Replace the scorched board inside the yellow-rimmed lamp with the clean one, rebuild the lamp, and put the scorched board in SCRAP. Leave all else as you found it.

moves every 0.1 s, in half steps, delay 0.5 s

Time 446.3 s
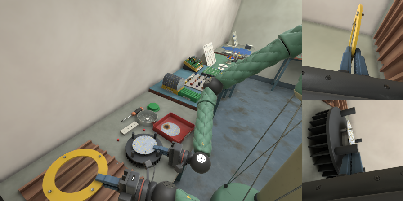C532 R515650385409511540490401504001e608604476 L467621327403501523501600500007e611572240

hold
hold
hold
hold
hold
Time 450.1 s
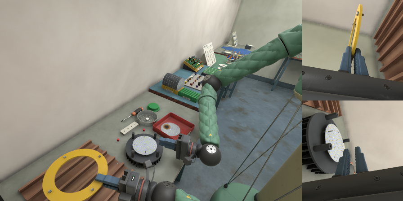C532 R521631383409515539486401506013e606599483 L467621327403501523501600500007e611572240

R489518566484500467500e509482546
R489516568485500466504e511482545
R491516569485500466500e511482542
R490516567485500466500
R490516567484500464500
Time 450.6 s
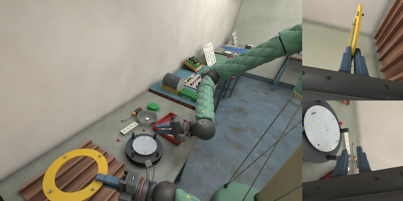C532 R517631400418546535458411518020e610596499 L467621327403501523501600500007e611572239

R492514566484500464505
R493514568482500465500
R493514568484500467500
R493514568485500466500
R492512566485500466504
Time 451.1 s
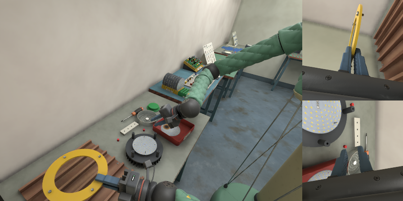C532 R514636418437573527433432529024e614591512 L467621327403501523501600500007e611572239

R492512566485500466500
R491512569484500464500
R493512568484500464500
R493518565485502466503
R498542551489500473500
